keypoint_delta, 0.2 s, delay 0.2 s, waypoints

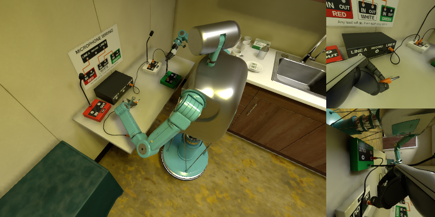R 80 827 1179, -64 77 -2, -7 -8 -99, 23, tips 15 20 124, 15 73 126, 6 44 74. L -156 907 727, 57 69 44, 72 -17 -67, 3, tips 17 -34 124, 16 -58 126, 6 -45 63. Base. Camera 960, 5 80 60, 100 -6 0

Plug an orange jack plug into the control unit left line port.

R500501500500499504499499496t500499501i500500500m500499500 L496499485474494541475496526t501489497i501510496m500500500 B500500499
